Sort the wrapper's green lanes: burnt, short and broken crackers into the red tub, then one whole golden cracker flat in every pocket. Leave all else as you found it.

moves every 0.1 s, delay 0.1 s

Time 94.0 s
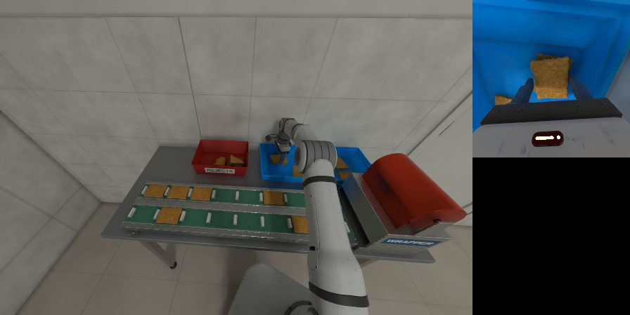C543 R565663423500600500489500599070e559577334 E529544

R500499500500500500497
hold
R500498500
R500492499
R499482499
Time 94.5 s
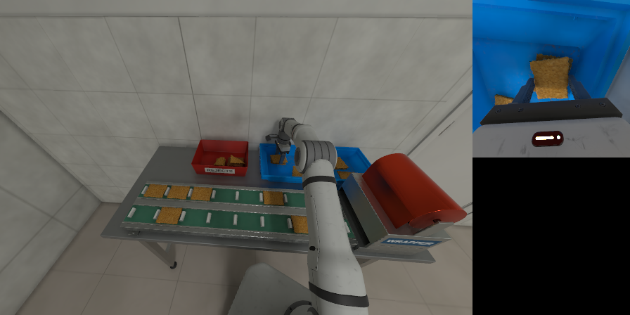C543 R565663423500600500489500599069e559577334 E529544

R496468498
R491457495500501500500
R481454490
R470459483500501500500
R460472477500501500500
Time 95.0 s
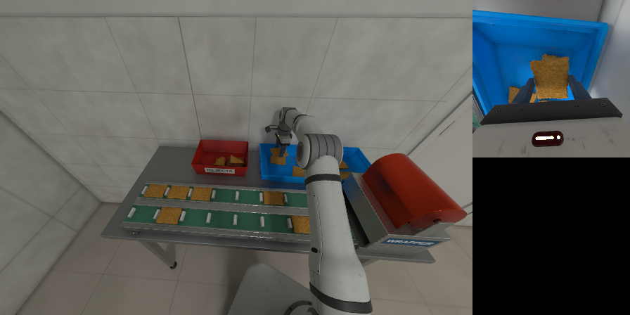C543 R559644420500600500490500599069e554563328 E529544

R454483474500502500500
R451493473
R450498472499502500500
R450501471
R450501472500501500500
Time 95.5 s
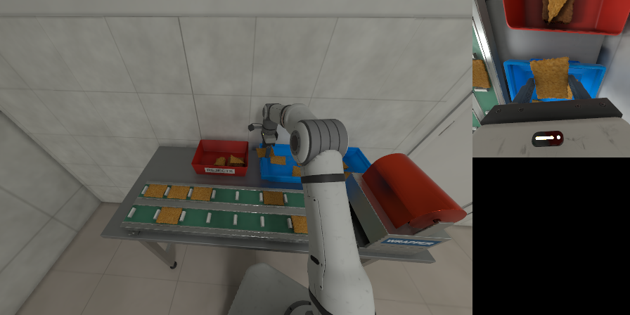C543 R537638407500600500493500600069e545551319 E529544

R450501472500501500500
R450501472500502500500
R450502472
R450502472500501501500
R451502472499501501500
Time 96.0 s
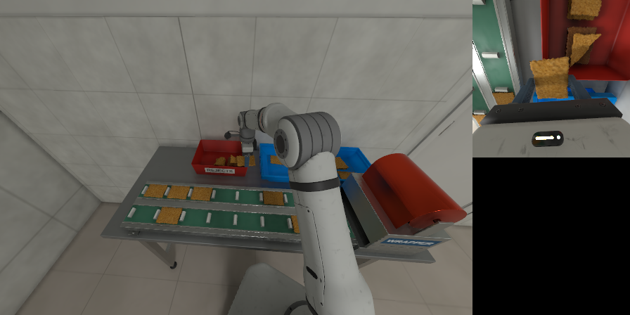C543 R508639391501600501495500600069e530542308 E529544

R451501472499502500500
R450501472500502500500
R450501472
R450501472500501500500
R450502472500502500500
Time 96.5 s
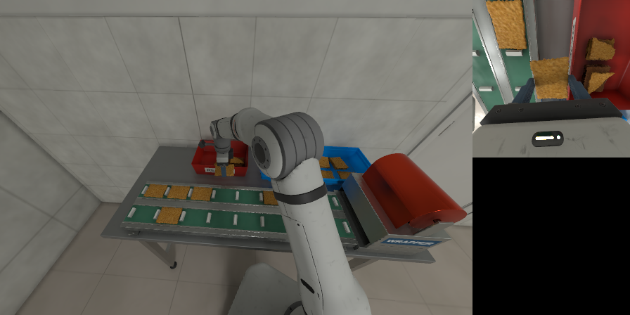C543 R481640376500600501498499600069e519540301 E529544

R450502472
R451502472500501501500
R450502473499501501500
R450502473499502500500
R450502472500502500500
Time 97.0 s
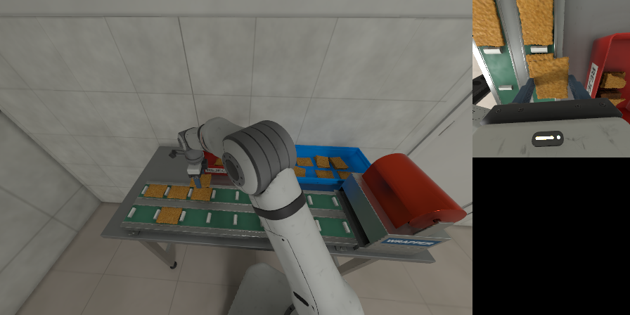C543 R455641360500600500501500600069e506543295 E529544

R450501472
R450501472500501501500
R450502473
R450502472500502500500
R450503472
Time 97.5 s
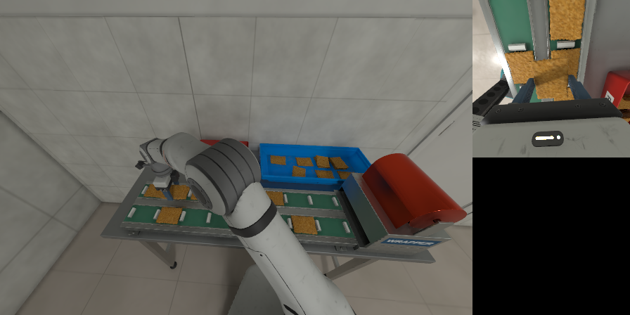C543 R428642345500600500503500600069e492549289 E529544

R452505473500501500500
R455508476500501501500
R463511480500501501500
R472514485
R484514491
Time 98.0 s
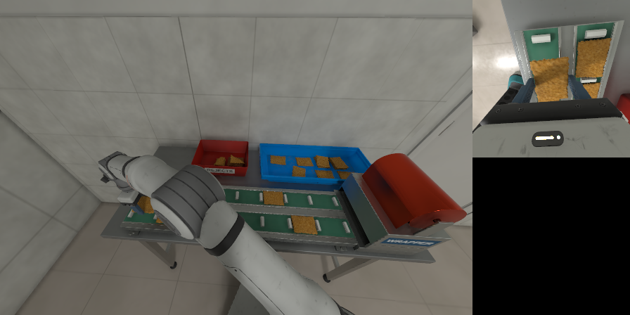C543 R407645333500600500505500600069e481558286 E529544

R494513496
R499507499
hold
hold
R500500500
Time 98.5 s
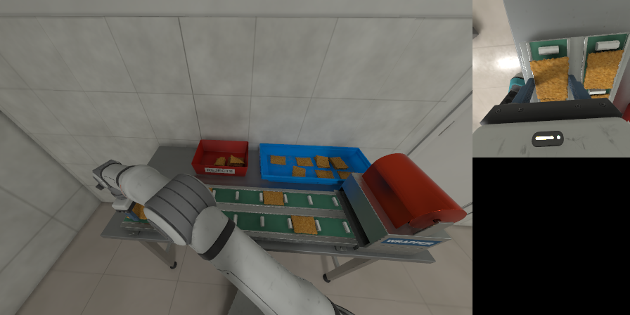C543 R402650331500600500506500600069e478562286 E529544

hold
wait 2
R500504500500501500500
R500510500
R500513500500501500500
R500512499
